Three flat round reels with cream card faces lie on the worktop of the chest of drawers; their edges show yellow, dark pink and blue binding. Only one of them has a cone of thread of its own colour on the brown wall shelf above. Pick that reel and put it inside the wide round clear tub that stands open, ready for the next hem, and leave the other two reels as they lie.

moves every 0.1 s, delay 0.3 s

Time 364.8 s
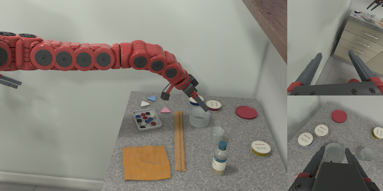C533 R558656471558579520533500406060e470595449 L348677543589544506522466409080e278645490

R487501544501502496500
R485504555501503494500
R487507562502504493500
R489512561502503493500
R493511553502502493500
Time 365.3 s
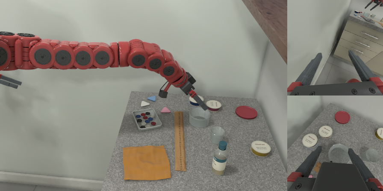C533 R556657478559578520532500405080e467595454 L348677543589544506522466409080e278645490

R496507541503500494500
R498503525
hold
R499500503
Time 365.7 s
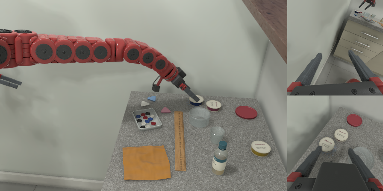C533 R553661499566572519528499404080e462598469 L348677543589544506522466409080e278645490

hold
hold
hold
hold
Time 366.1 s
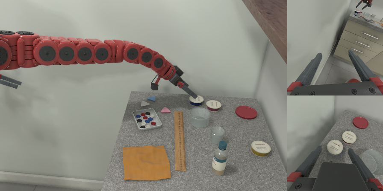C533 R553661504568570521529500404080e462599470 L348677543590544506523466409080e278645490

R499498498
Re499503501 Le500503501
Re499505501 L499498499e499506501
R499498499e498507502 Le498508502
Re498509502 Le497509502
R499498499e498510502 Le496511503
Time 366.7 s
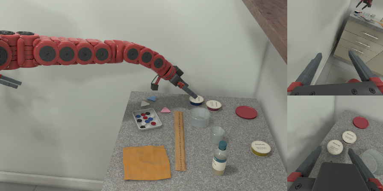C533 R553661504568570521529501404080e462599470 L348677543589544506522466409080e278646490

Re498512502 L500498499e496512503
Re498513502 Le496514504
Re498515502 Le495515504
Re498515501 Le495516505
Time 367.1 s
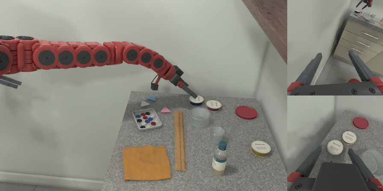C533 R553661504568570521529501404080e461602470 L348677543589544506523466409080e277648490

Re499516502 Le495516506
Re499515502 Le495516506
Re500515501 Le495516507
Re500514502 Le495516507
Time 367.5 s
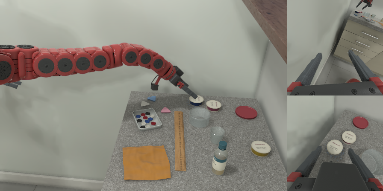C533 R553661504568570521529501404080e460607470 L348677543589545506523466409080e276653491

Re500514502 Le495516508
Re501514502 Le495516508
Re501513502 L500499499e495516508
Re501512503 Le495515508
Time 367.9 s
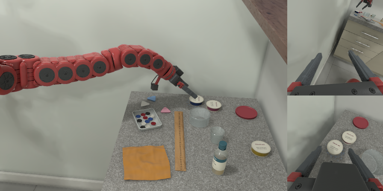C533 R553661504568570521529501404080e460612470 L348676543589545506523466409080e274658493

Re501510503 Le496513508
Re501509503 Le496511507
R500498499e501507503 Le497510506
Re501505501 L500500499
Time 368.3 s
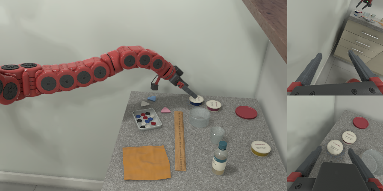C533 R552661504568570521529500404080e460617470 L348676543589545506523466409080e272663495

hold
Re501504502 Le499505503
hold
hold
